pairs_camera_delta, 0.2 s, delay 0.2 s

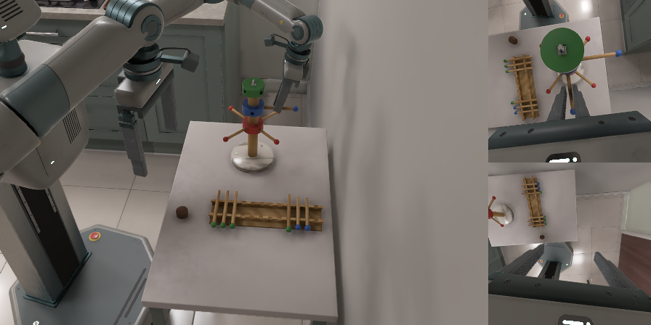R -169 -33 902, 0 72 69, -30 66 -69, 128. L 103 -173 1415, -24 69 68, 8 -69 72, 16. Base. Camera 1082, 0 -72 -69

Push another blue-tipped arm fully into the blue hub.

R: position x=+0 y=+0 z=+0 rotation rx=+0.0 ry=+0.0 rz=-0.1 | L: position x=+18 y=+16 z=-41 rotation rx=+0.1 ry=+4.3 rz=+4.2
